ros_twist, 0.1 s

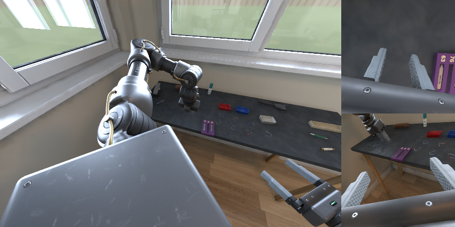R 462 43 939, 10 97 -22, 99 -11 -3, 105. L 422 497 829, 29 23 -93, 64 -77 0, 41. Camera 86 74 1329, 31 64 -70, 90 -43 0

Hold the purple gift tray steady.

right_twist: {linear: {x: -0.018, y: 0.208, z: -0.088}, angular: {x: 0.04, y: -0.01, z: -0.46}}
right_gripper: {position: 0.105}
left_twist: {linear: {x: -0.092, y: 0.199, z: -0.001}, angular: {x: 0.02, y: -0.01, z: -0.33}}
left_gripper: {position: 0.043}
